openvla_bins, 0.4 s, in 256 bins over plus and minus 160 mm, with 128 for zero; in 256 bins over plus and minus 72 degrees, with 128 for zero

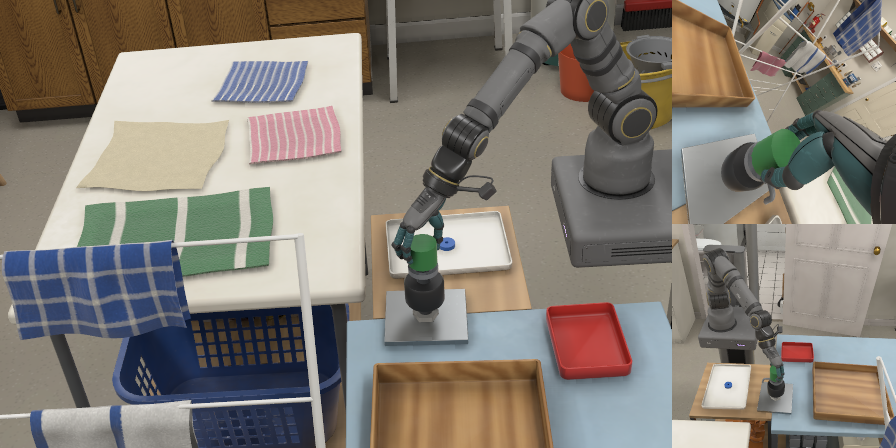R 152 48 1700, 11 79 60, -87 36 -33, 43, tips 13 12 104, 18 68 105, 3 66 106. Base. Camera 1221, -10 -80 -59

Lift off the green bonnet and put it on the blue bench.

128 127 127 120 66 83 93 126 108 137 128 141 133 127 135 130 128 128 128
